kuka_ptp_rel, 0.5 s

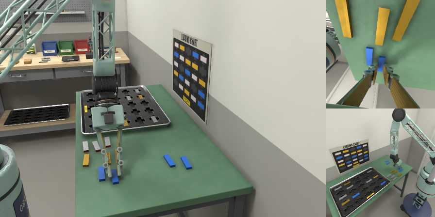R joints -33 45 140 -64 32 8, 445 72 31, -1 -57 -82, 100 -1 0, 21. Torso joints 227. Base. Camera 380 -812 651, 26 88 -39, 96 -28 0

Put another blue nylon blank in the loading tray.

PTP_REL {A1 -2.78, A2 -4.90, A3 -2.69, A4 12.22, A5 4.07, A6 -11.42}
GRIP(9.8)
